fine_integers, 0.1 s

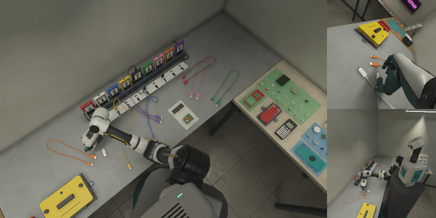R 496 -148 61, 2 8 -100, 37 93 8, 16, tips 17 25 107, 17 69 108, 7 44 74, -10 40 66, -22 39 60. Base. Camera 73 -73 1143, 13 -35 -93, -93 -37 1
49627,-14834,6089,5867,30787,1241,1619,1726,2493,10653,1704,6861,10758,651,4364,7434,-964,4042,6609,-2160,3926,5969,0,0,0

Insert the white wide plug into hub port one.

49698,-14952,6031,8865,32064,2249,1642,1723,2502,10653,1717,6886,10747,652,4366,7447,-965,4044,6622,-2132,3927,5936,-6,-1,3
